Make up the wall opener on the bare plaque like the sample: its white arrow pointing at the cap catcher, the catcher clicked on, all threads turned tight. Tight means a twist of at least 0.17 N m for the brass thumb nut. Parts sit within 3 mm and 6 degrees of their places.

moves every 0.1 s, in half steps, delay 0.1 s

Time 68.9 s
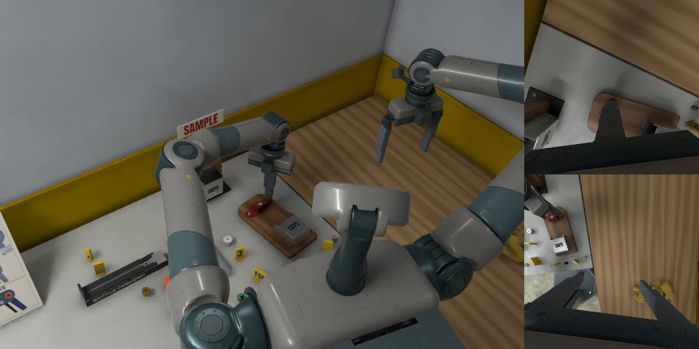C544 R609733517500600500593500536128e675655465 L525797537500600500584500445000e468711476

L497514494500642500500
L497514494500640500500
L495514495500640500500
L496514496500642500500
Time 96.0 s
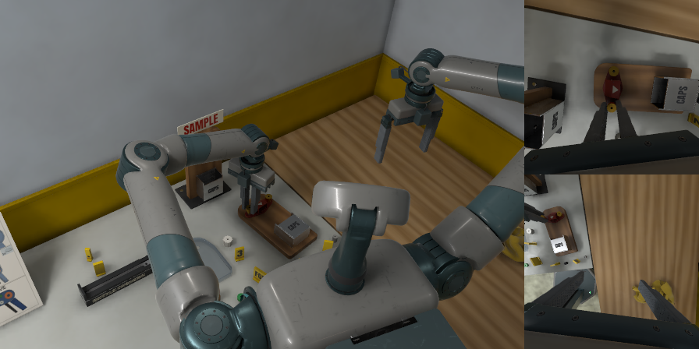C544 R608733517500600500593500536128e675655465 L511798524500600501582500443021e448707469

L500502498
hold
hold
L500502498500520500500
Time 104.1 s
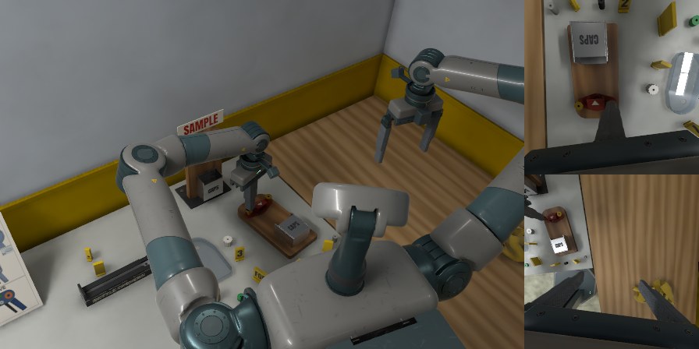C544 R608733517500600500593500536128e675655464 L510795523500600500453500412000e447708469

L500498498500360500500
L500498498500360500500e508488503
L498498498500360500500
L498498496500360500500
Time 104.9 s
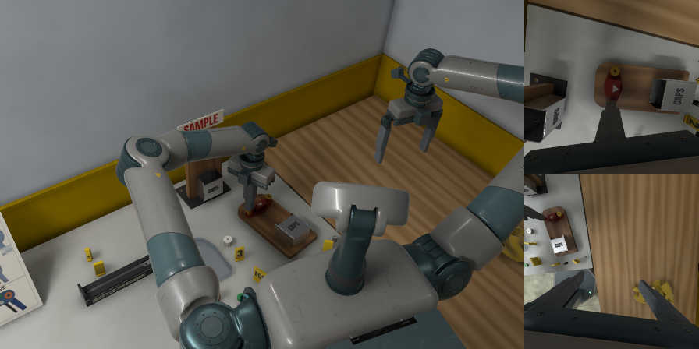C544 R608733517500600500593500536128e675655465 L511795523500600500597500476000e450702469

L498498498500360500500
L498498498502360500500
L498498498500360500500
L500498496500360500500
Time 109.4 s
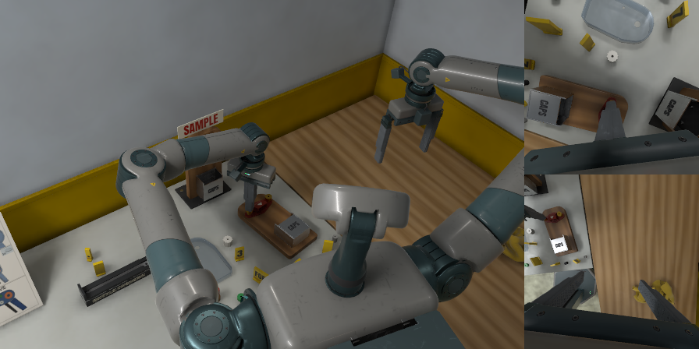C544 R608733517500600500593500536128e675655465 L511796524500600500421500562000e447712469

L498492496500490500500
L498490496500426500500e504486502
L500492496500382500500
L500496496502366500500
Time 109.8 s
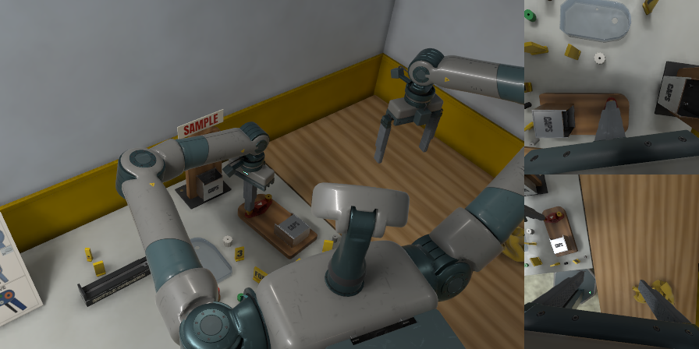C544 R608733517500600500593500536128e675655464 L510795523500600500407500538000e447710469

L500498498500362500500
L498498498500360500500
L498498498500360500500
L500498498500360500500e506486501
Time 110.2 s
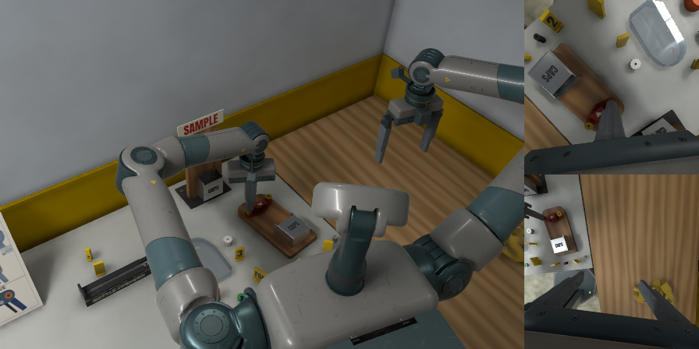C544 R608733517500600500593500536128e675655465 L510795523500600500406500466000e447709469

L500498498500360500500
L500498498502360500500
L500498496502360500500
L500498496502360500500
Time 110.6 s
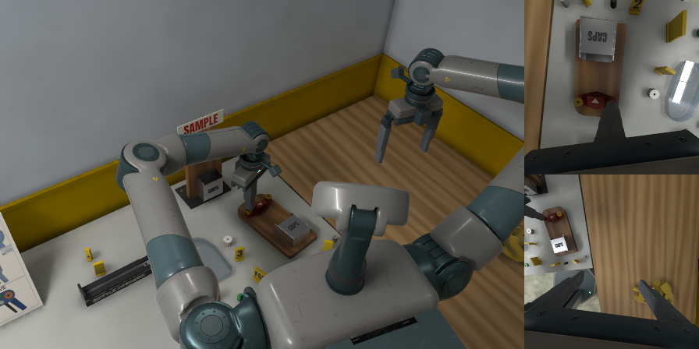C544 R608733517500600500593500536128e675655465 L510795523500600500464500407000e448706469

L500498498500360498500
L500498498500360498500e508484501
L498498498500360498500
L498498498500360500500
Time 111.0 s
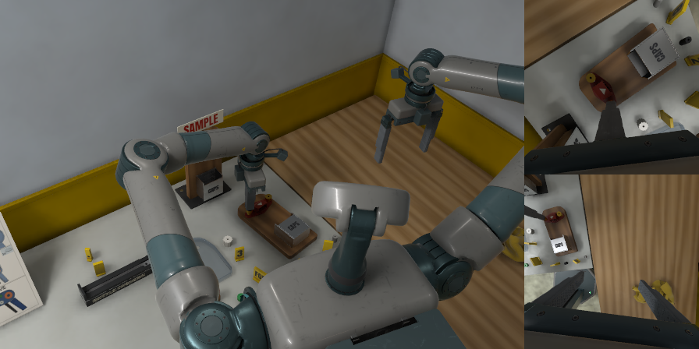C544 R608733517500600500593500536128e675655465 L510795523500600500546500411000e449703469

L500498498500360500500
L500500496500360500500
L500498498500360500500
L500498498500360500500
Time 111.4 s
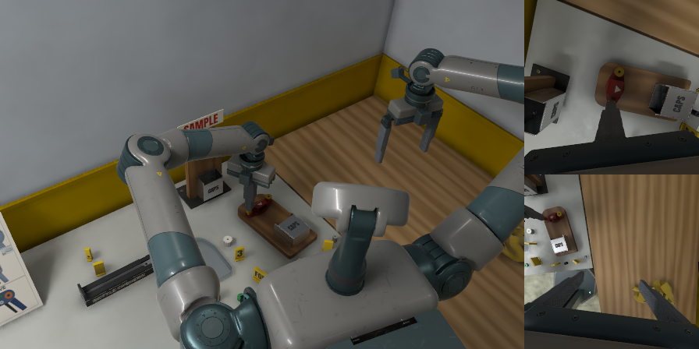C544 R608733517500600500593500536128e675655465 L510795523500600500597500477000e450701469

L498498498500360500500e514478502
L498498496500360500500
L500498496500360500500
L500498498500360500500
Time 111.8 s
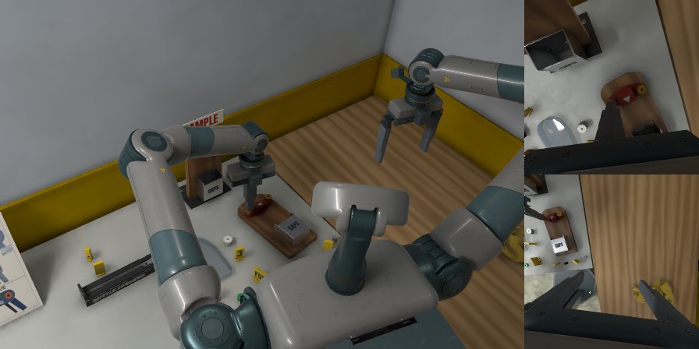C544 R608733517500600500593500536128e675655465 L510795523500600500575500566000e452696469

L500498498500360500500
L498498498500360500500
L498496498500358500500
L500498496500382500500
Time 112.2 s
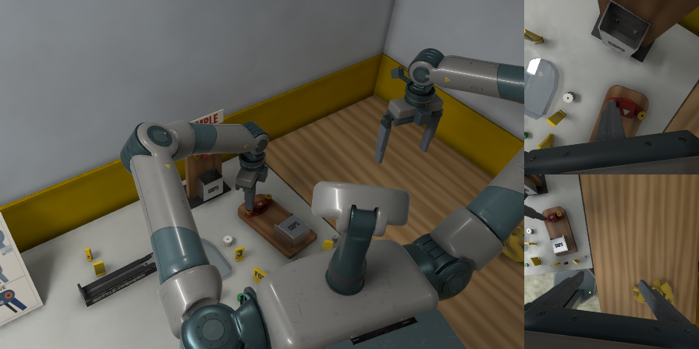C544 R608733517500600500593500536128e675655465 L510795523500600500510500599000e454692469

L500496498500428500500
L500498496500470500500
hold
hold
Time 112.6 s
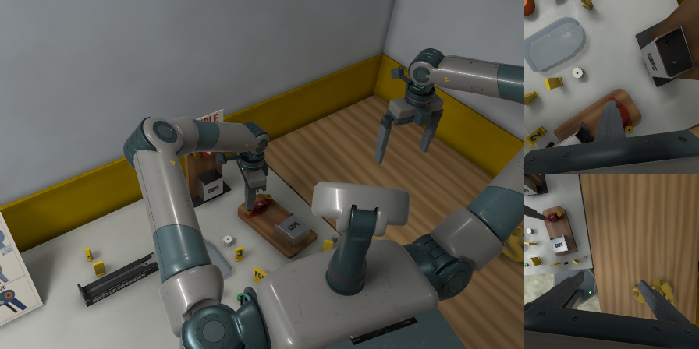C544 R608733517500600500593500536128e675655465 L510795523500600500468500595000e456690469

hold
L498510498
L498518498500508500500
L498518498500550500500
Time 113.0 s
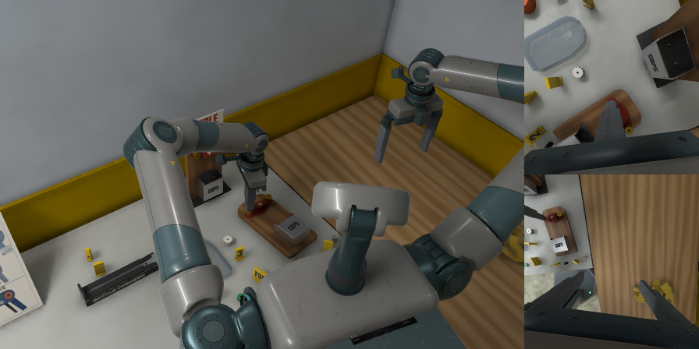C544 R608733517500600500593500536128e675655465 L510796523500600500469500595000e456691469

L500514498500596500500e497528506
L498514498500630500500
L500514498500640500500
L500514498500642500500
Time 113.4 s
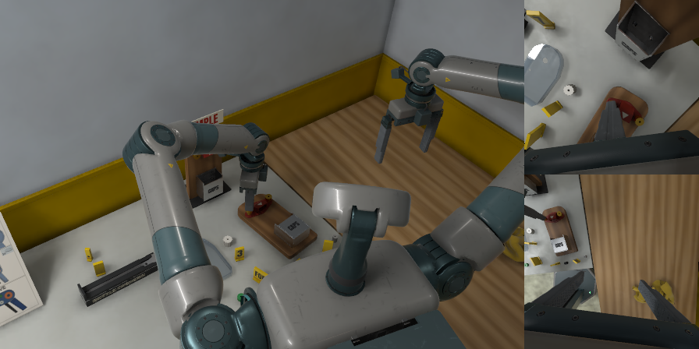C544 R608733517500600500593500536128e675655465 L510796523500600500533500594000e454694469

L500514498500642500500
L500514498500642500500
L500514496500642500500
L498514496500642500500
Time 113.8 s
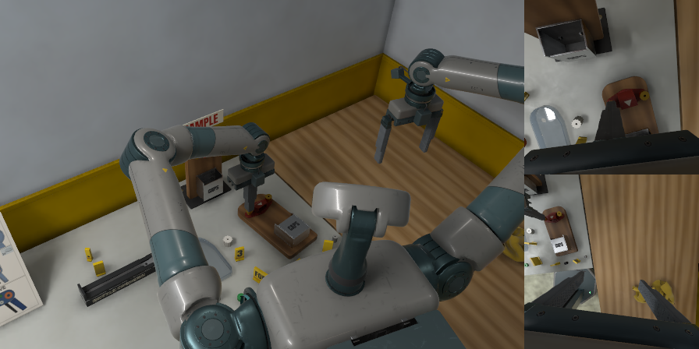C544 R608733517500600500593500536128e675655465 L510796524500600500593500537000e452699470

L498514496500640500500
L498514496500640500500e494530503
L498514496500642500500e496526502
L498514496500642500500e498528504
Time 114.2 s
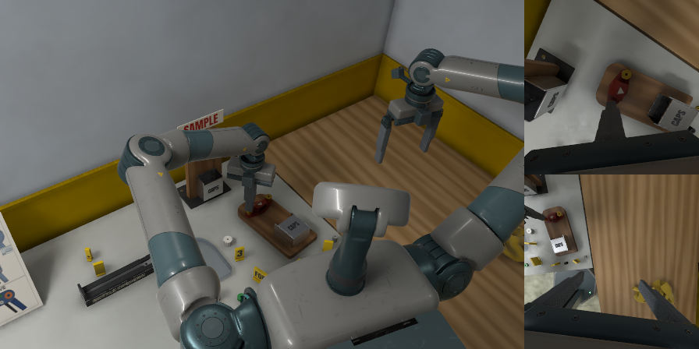C544 R608733517500600500593500536128e675655465 L510796524500600500584500446000e450703469

L498514496498642500500e498526502
L498514496498640500500
L498514496500642500500
L498514496500642500500
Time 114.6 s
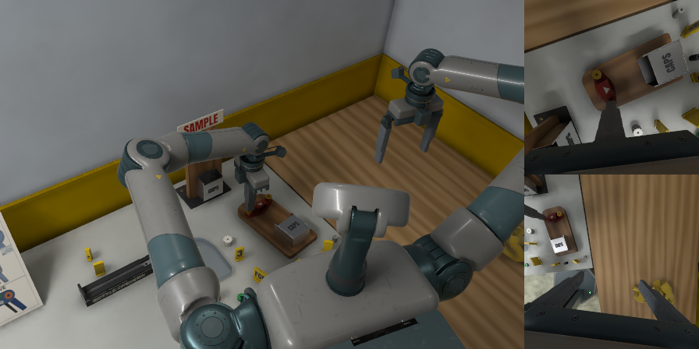C544 R608733517500600500593500536128e675655465 L510796524500600500526500403000e449705469

L498514496500642500500
L498514496500640500500
L498514498500640500500e500520502
L498514498500642500500e500520502
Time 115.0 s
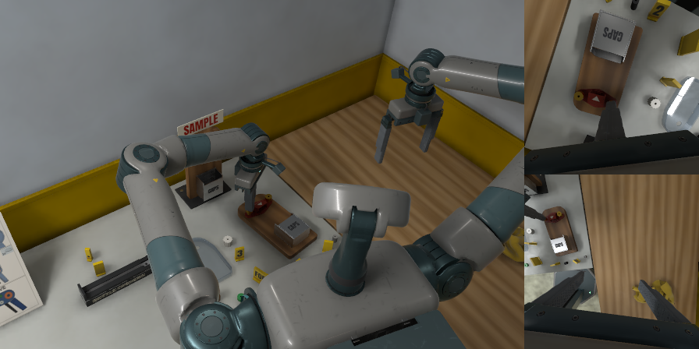C544 R608733517500600500593500536128e675655465 L510796523500600500445500417000e448708469

L498514498500642500500e502520504
L498514498500642500500e500522502
L498514498500642500500e502516502
L498514498500642500500e502516502
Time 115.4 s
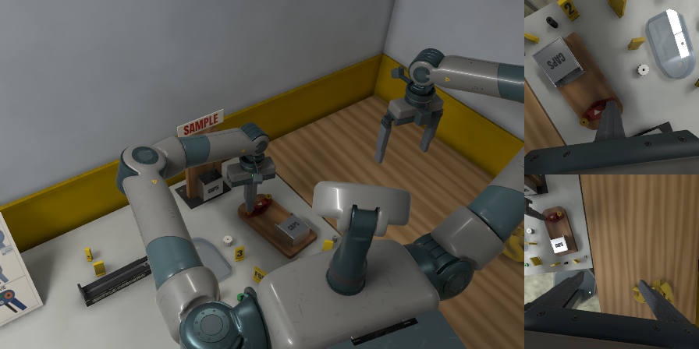C544 R608733517500600500593500536128e675655465 L510796523500600500400500498000e448710469

L498514498500642500500e502518502
L498514498500638500500
L498506498500602500500
L498494498
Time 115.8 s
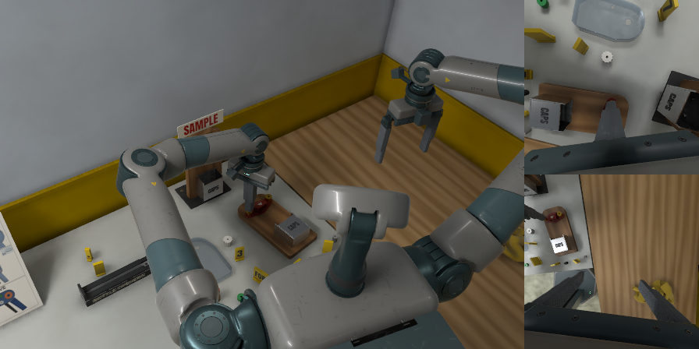C544 R608733517500600500593500536128e675656465 L510796523500600500421500562000e447711469

L498492498500482500500
L498492498502422500500
L500492496502380500500
L500494496500366500500
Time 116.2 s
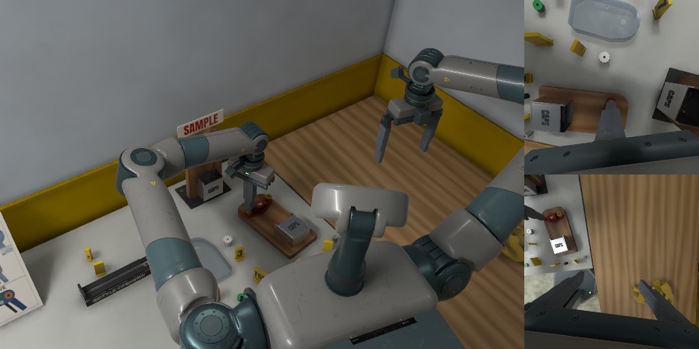C544 R608733517500600500593500536128e675655464 L510795523500600500403500525000e447710469

L500498496500360500500e506490503
L500500498500360500500
L500500498500360500500
L500500498500360500500
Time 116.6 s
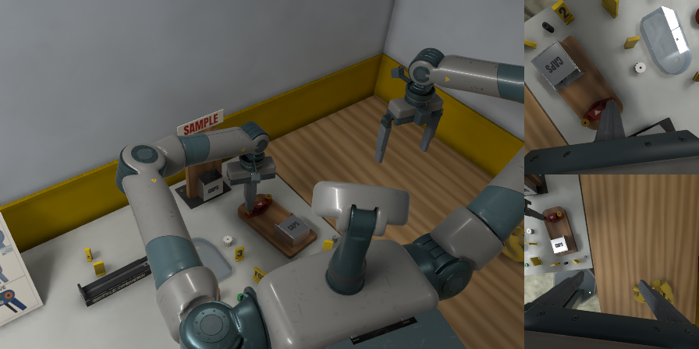C544 R608733517500600500593500536128e675655465 L510796523500600500417500444000e448708469

L500498498500360500500e510486503
L500498498500360500500
L500498496500360500500
L500496498502360500500
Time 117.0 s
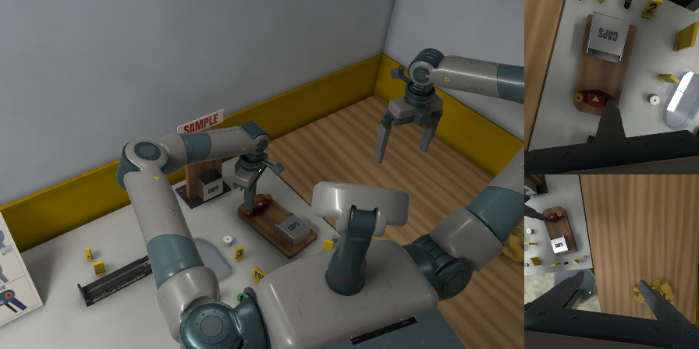C544 R608733517500600500593500536128e675655465 L510795524500600500488500401000e449705469

L498498496502360500500
L498498498500360500500
L498498498500360500500e510484503
L500498498500360500500
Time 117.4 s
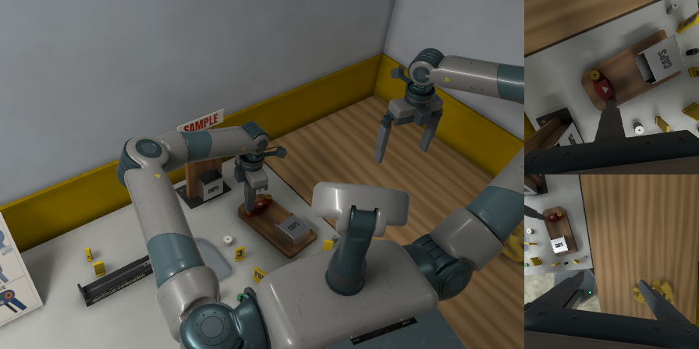C544 R608733517500600500593500536128e675655465 L510795524500600500567500426000e449703469

L500498496502360500500
L500498496502360500500
L498498498500360500500
L498498498500360500500e516476502
